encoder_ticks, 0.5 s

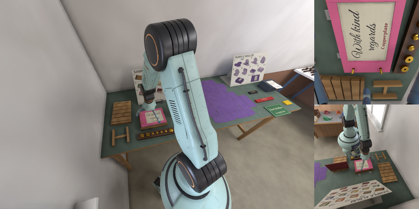R joints 16 26 120 3 28 -138, 393 -118 87, 0 0 -100, -50 87 0, 142, tips 0 -99 136, 86 50 136, -86 49 136. Torso joints 302. Base. Head -43 50. Camera 27 157 731, 47 -45 -76, -69 -73 0
2230,2349,3413,2080,2367,476,142,0,-99,136,86,50,136,-86,49,136,302,0,0,2048,1554,2612

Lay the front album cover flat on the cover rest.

2325,2275,3398,2085,2462,756,139,0,-79,146,66,38,146,-66,38,146,302,0,0,2048,1556,2612
